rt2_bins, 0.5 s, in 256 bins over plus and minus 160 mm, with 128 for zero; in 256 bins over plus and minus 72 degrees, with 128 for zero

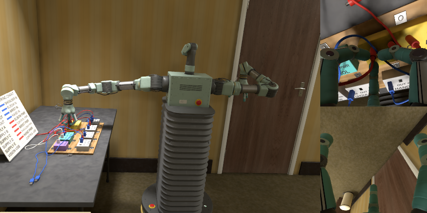R 232 -474 274, 0 0 -100, 100 0 0, 142, tips 0 -82 147, 71 41 147, -71 41 147. L 25 798 73, 0 0 -100, 99 16 0, 16, tips 0 17 132, 14 -7 132, -14 -7 131. Base. Camera -1674 376 719, 96 -11 -27, -9 -99 7

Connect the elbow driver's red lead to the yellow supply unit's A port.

0 128 128 128 128 128 128 0 128 128 128 128 128 128 128 128 128 128 128 128 128 128 128 207 128 130 129 128 128 128 128 128 128 128 128 128
